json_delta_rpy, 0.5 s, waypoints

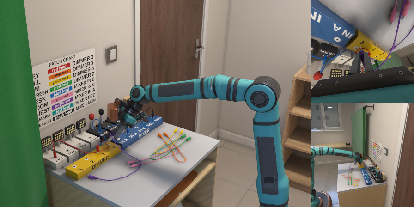R 654 453 100, 12 54 -83, -98 21 0, 12. Camera -710 1126 949, 76 -50 -41, -54 -84 2

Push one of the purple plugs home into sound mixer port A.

{"arm": {"position": {"x": 24.4, "y": -22.6, "z": 3.1}, "rotation": {"roll": 11.4, "pitch": -2.5, "yaw": -22.3}, "grip": 0.00}}
